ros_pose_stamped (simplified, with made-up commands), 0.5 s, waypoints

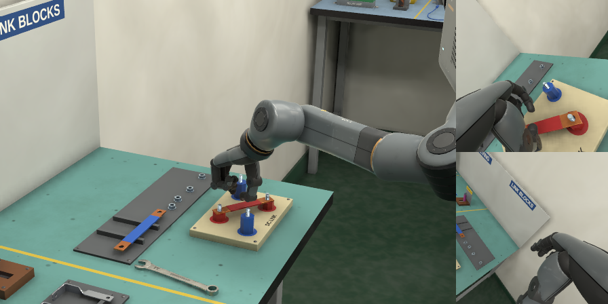R 494 -155 453, 0 0 -100, 100 0 0, 96, tips 17 -13 122, 29 106 124, 6 107 125, -18 107 121. L 538 149 49, 0 1 -100, -80 60 1, 10, tips 17 -28 108, 26 -64 109, 6 -44 73, -13 -40 66. Camera 445 1500 719, 8 -92 -39, -100 -9 2
right_pose: {position: {x: 0.4942, y: -0.1554, z: 0.4533}, orientation: {x: -0.707, y: -0.707, z: 0.000, w: 0.000}}
right_gripper: {position: 0.0960}
right_thumb: {thumb_x: 0.0168, thumb_y: -0.0127, thumb_z: 0.1219}
right_index: {index_x: 0.0291, index_y: 0.1059, index_z: 0.1235}
right_middle: {middle_x: 0.0056, middle_y: 0.1070, middle_z: 0.1246}
right_ring: {ring_x: -0.0180, ring_y: 0.1068, ring_z: 0.1211}
left_pose: {position: {x: 0.5385, y: 0.1494, z: 0.0494}, orientation: {x: -0.447, y: 0.895, z: 0.005, w: 0.004}}
left_gripper: {position: 0.0101}
left_thumb: {thumb_x: 0.0169, thumb_y: -0.0278, thumb_z: 0.1078}
left_index: {index_x: 0.0255, index_y: -0.0645, index_z: 0.1094}
left_middle: {middle_x: 0.0056, middle_y: -0.0444, middle_z: 0.0732}
left_ring: {ring_x: -0.0131, ring_y: -0.0404, ring_z: 0.0657}

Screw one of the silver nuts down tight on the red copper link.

right_pose: {position: {x: 0.4945, y: -0.1555, z: 0.4531}, orientation: {x: -0.707, y: -0.707, z: 0.000, w: 0.000}}
left_pose: {position: {x: 0.6356, y: 0.1361, z: 0.0523}, orientation: {x: -0.692, y: 0.722, z: -0.002, w: 0.004}}
left_gripper: {position: 0.0098}
left_thumb: {thumb_x: 0.0168, thumb_y: -0.0280, thumb_z: 0.1077}
left_index: {index_x: 0.0252, index_y: -0.0646, index_z: 0.1093}
left_middle: {middle_x: 0.0056, middle_y: -0.0441, middle_z: 0.0750}
left_ring: {ring_x: -0.0132, ring_y: -0.0406, ring_z: 0.0662}
